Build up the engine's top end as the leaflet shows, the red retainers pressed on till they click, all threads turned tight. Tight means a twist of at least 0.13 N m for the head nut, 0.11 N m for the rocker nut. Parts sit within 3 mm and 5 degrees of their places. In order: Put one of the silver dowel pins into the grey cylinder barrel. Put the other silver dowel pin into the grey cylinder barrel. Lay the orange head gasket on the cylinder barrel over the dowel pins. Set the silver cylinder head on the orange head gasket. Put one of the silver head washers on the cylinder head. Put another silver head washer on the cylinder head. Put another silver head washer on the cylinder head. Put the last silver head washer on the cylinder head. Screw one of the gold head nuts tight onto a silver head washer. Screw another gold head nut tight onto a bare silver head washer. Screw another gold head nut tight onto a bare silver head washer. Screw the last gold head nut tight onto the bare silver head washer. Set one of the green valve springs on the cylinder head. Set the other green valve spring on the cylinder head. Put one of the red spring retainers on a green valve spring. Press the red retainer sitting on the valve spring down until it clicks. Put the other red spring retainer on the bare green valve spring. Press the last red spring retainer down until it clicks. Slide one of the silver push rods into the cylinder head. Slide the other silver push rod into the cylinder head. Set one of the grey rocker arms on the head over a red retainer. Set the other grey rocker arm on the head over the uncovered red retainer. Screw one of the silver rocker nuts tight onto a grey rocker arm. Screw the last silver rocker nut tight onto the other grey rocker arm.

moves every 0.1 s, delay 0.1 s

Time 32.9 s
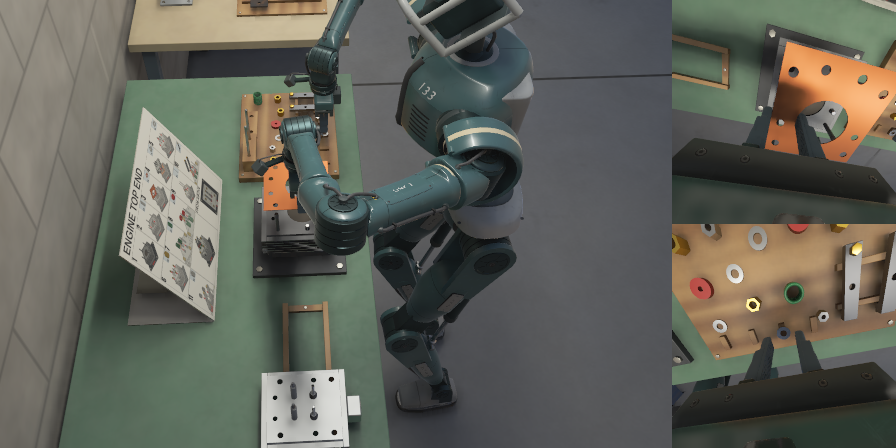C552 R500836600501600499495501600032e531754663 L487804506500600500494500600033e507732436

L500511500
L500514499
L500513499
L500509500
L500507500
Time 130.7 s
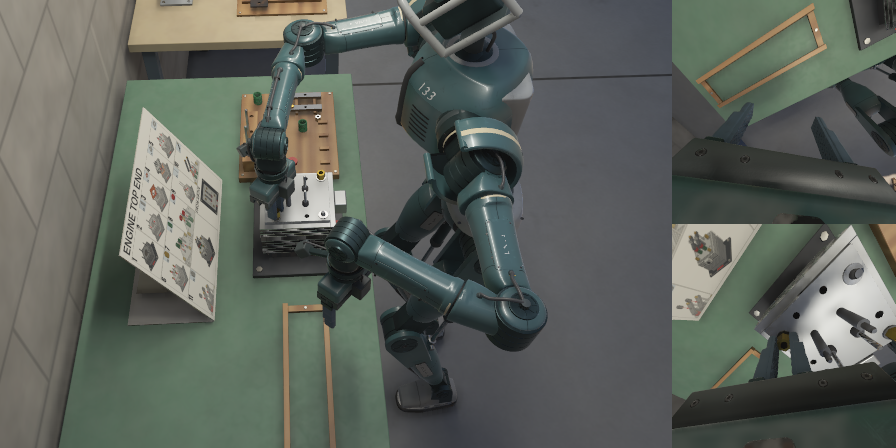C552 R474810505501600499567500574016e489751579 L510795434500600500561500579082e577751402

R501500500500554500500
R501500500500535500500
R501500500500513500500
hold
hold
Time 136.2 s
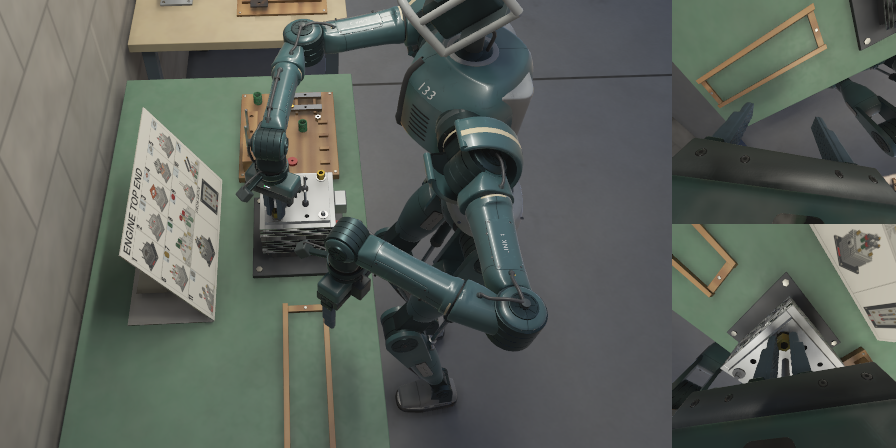C552 R474811505501600499422501562016e489751578 L509795434500600500561500579082e577750402

R501500501500559500500 Le500502500
R501500501500559500500e500500501
R501500501500559500500 Le499502500
R501500500500559500500e500499501
R501500500500559500500
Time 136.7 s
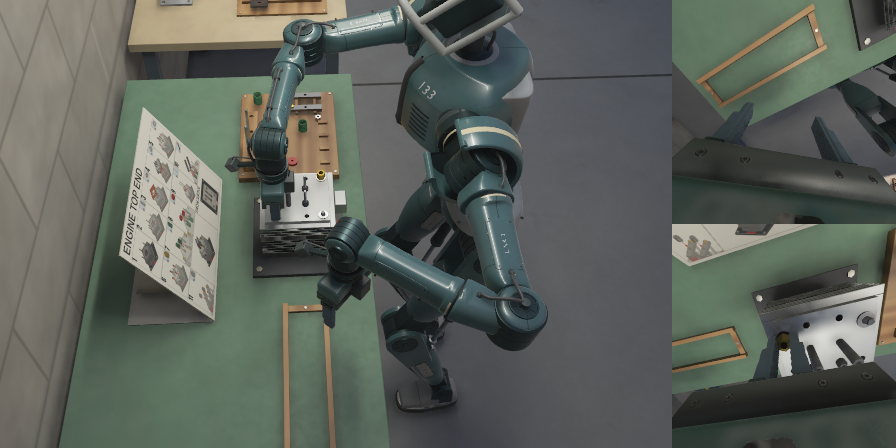C552 R473811505501600499519501598016e489751579 L510795434500600500561500579082e577751402

R501500500500559500500
R501500500500560500500e500501500
R501500500500559500500
R501500500500555500510e500499501
R501500500500535500500
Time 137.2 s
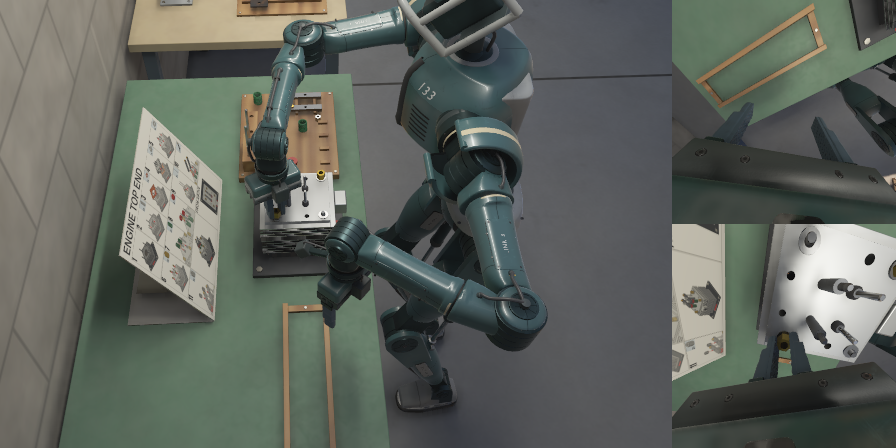C552 R474811505501600499595499531022e489751579 L510795434500600500561500579082e577751402

hold
R500500500500502500500
hold
hold
R499500500500475500500
R499500500500451500500
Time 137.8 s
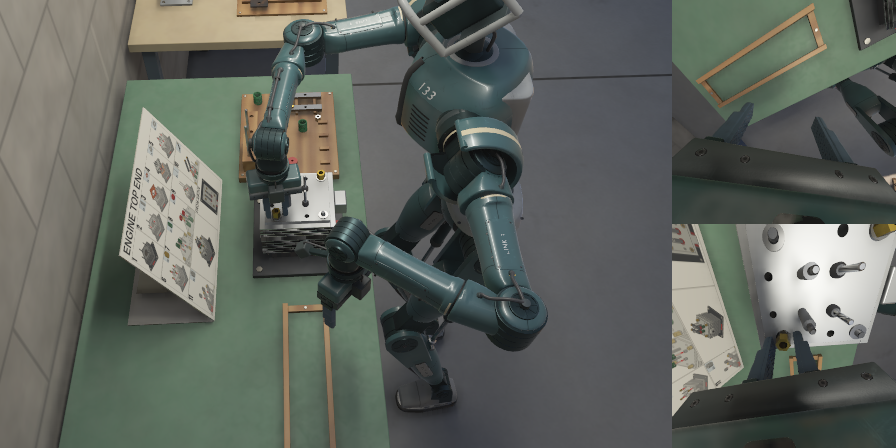C552 R474811505501600499595499532026e489751579 L510795434500600500561500579082e577751402

R500500500500442500500e500499500
R500500500500441500500
R500500500500441500500
R500500500500441500500e500499500
R500500500500442500500
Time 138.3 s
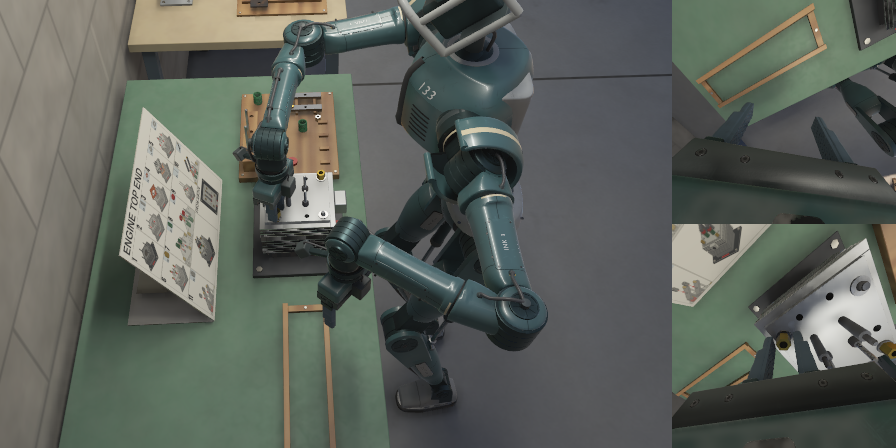C552 R474811505501600499516501599026e489751579 L510795434500600500561500579082e577750402

R500500500500441500500
R500501499500441500500e500497499
R500500499500441500500
R500499500500441500500
R500500500500441500500
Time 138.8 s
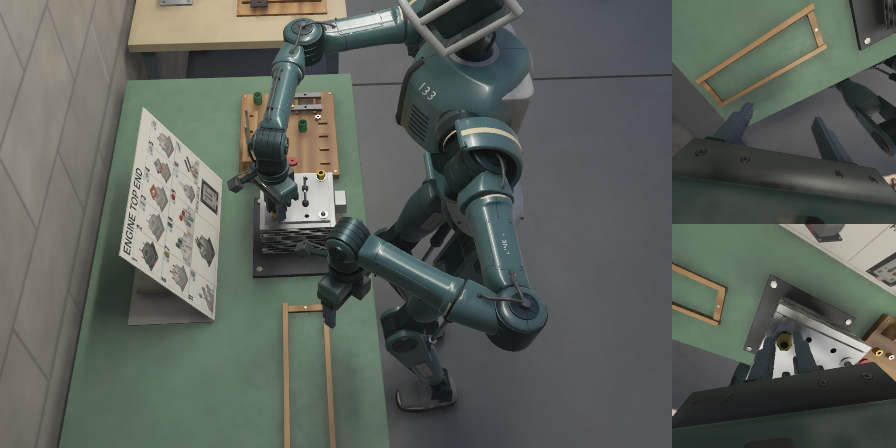C552 R474811505501600499420501560026e489751579 L510795434500600500561500579082e577751402

R500500500500441500500e500498500
R500500500500441500500
R501500500500441500500
R500500500500441500500
R500500500500441501500e500498501
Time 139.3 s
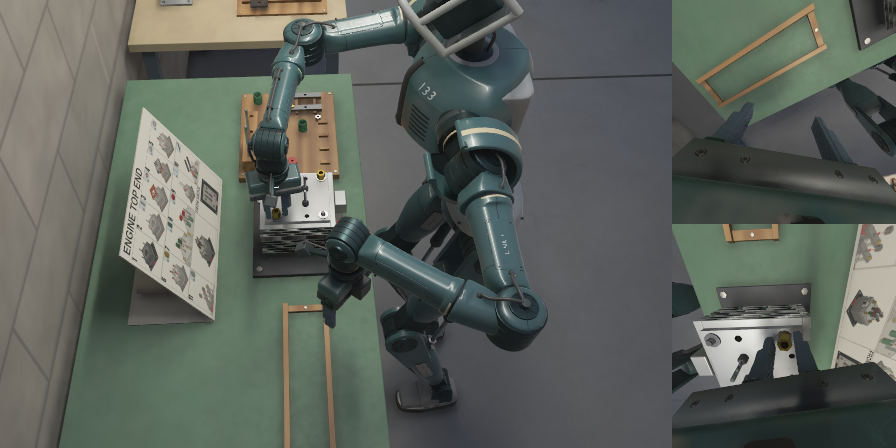C552 R474811505501600499410501456026e489751579 L510795434500600500561500579082e577751402

R500500500500442501500
R500500501500442500500
R500500501500440500500e499498499
R500500500500441500500 Le500502500
R500500500500441500500
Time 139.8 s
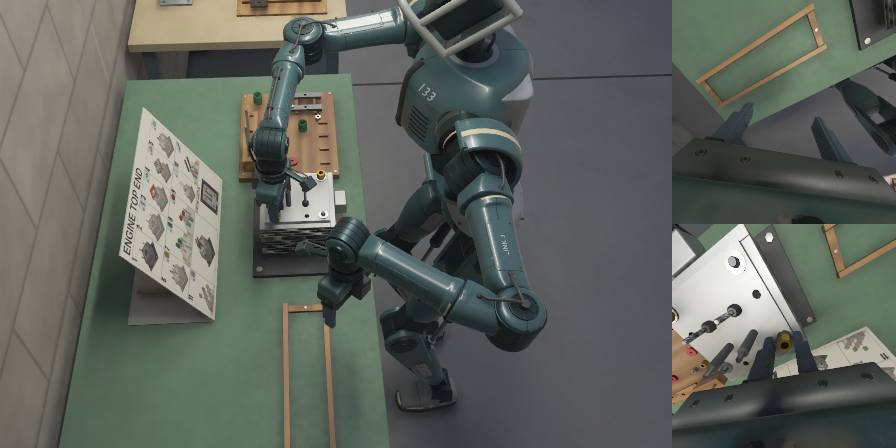C552 R474811505501600499497499400026e488750579 L510795434500600500561500579082e577752402

R500499500500441500500
R500501500500445500492
R499500500500465500500
R500500500500487500492
hold
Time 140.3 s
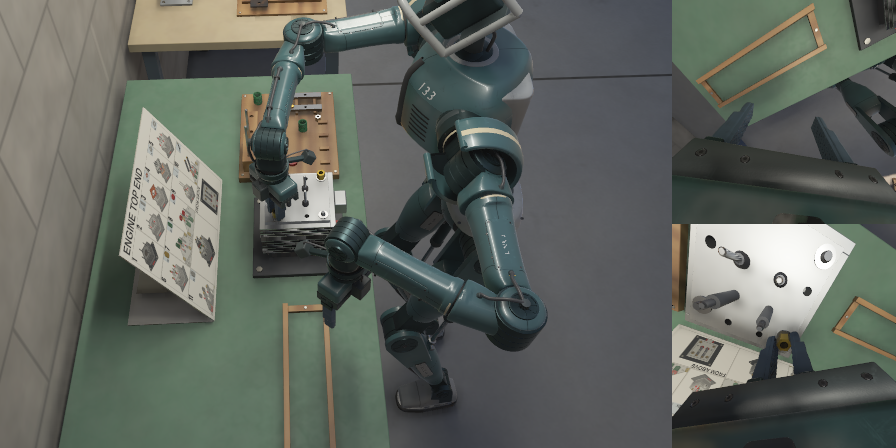C552 R474811505501600499566498425018e488750579 L510795434500600500561500579082e577751402

R500500500500500500492
hold
R500500500500504500500
R500500500500525500500
R500500500500546500493e500498501
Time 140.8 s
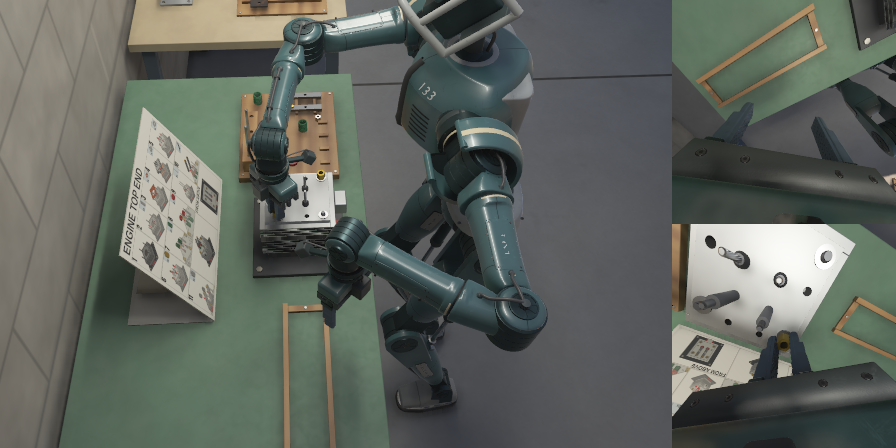C552 R474811505501600499554499416016e488750579 L510795434500600500561500579082e577751402

R500500500500556500500
R500500500500559500500
R500500500500559500500
R500500500500559500500e500499500
R500500500500559500500
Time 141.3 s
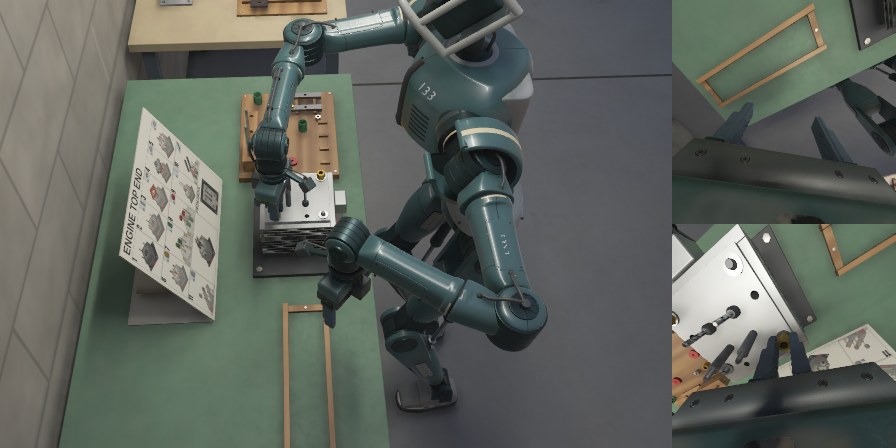C552 R474811505501600499452499412016e488751579 L510795434500600500561500579082e577751402

R500500500500559500500
R500500500500559500500e500499499
R500500500500558500500
R500500500500559500500
R500500500500559500500e500499499
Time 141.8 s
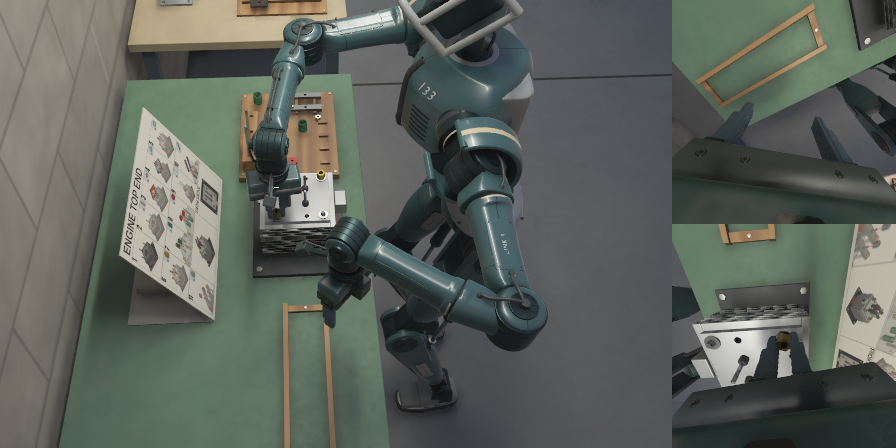C552 R474811505501600499400501502016e489751578 L510795434500600500561500579082e577751402

R500500500500559500500
R500500500500558500500
R500500500500558500500e500499499
R501500500500559500500
R501500500500560500500
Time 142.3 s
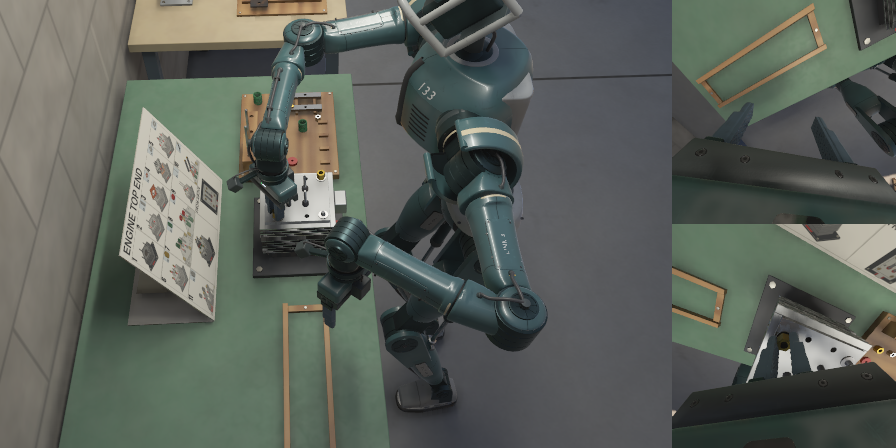C552 R474811505501600500455501589016e489750578 L509795434500600500561500579082e577751402

R501500500500559500500
R501500500500559500500e500499501
R501500500500558500500
R501500500500559500500
R501500500500559500500
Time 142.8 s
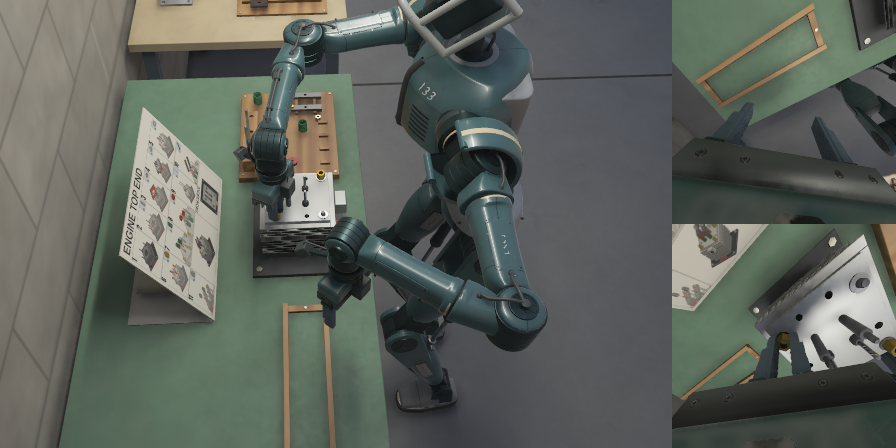C552 R474811505501600499559500581016e489751578 L510795434500600500561500579082e577751402

R501500500500559500500e500499501
R501500500500555500510
R501500500500535500500
R500500500500513500500
hold
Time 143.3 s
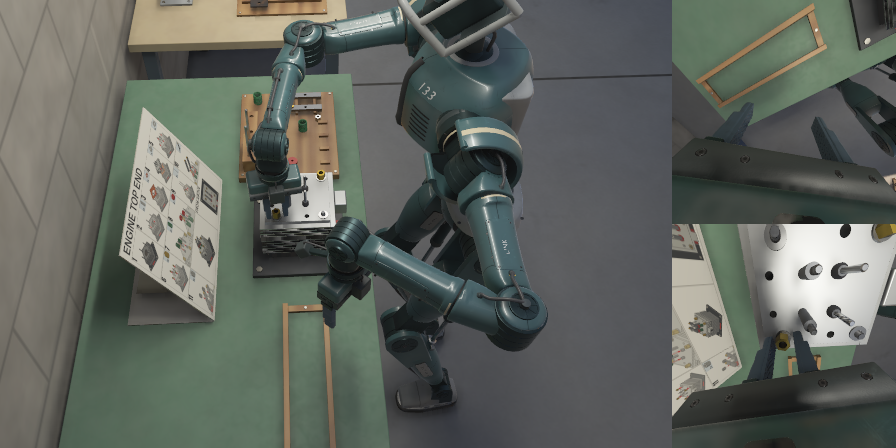C552 R474811505501600499598499520026e489752579 L510795434500600500561500579082e577751402

hold
hold
R500500500500476500500
R500500500500452500500
R500500500500442500500e500496501
R500500500500441500500
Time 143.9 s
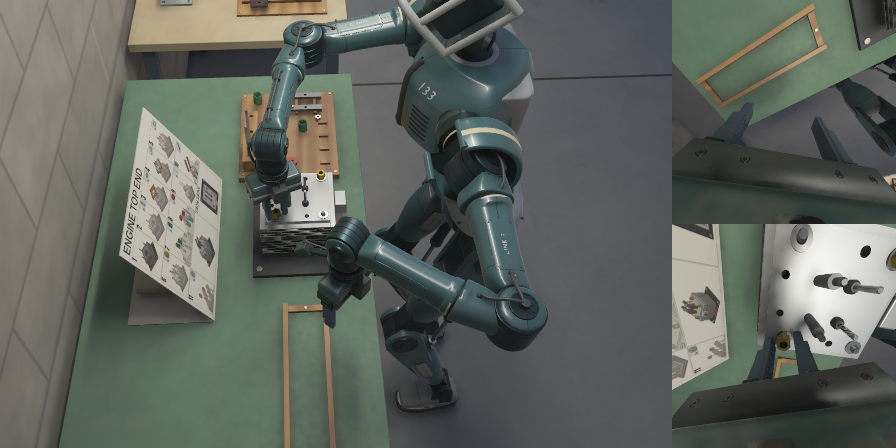C552 R474811505501600499580499560026e489751578 L510795434500600500561500579082e577751402

R500500500500441500500
R500500500500442500500
R500500500500442500500e500499501
R500500500500440500500
R500500499500441500500
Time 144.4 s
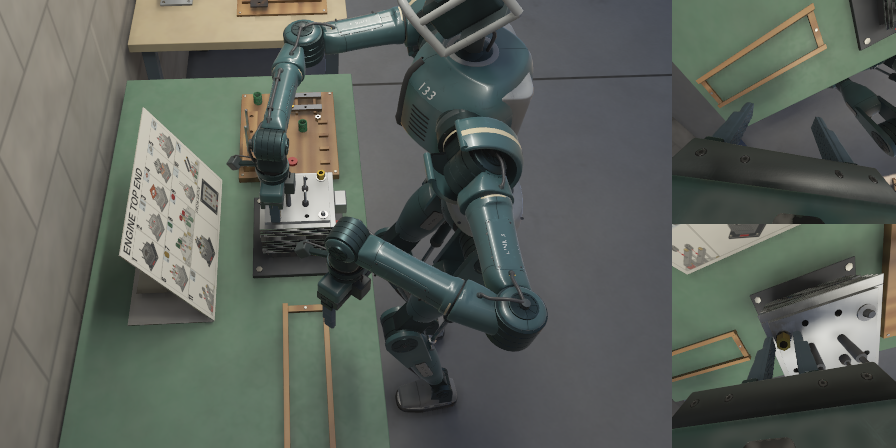C552 R474811505501600499483501599026e489751579 L510795434500600500561500579082e577751402

R500500500500442500500e500499500
R500500500500442500500
R500500500500441500500
R500500500500442500500e500499500
R500500500500441500500 Le499503500
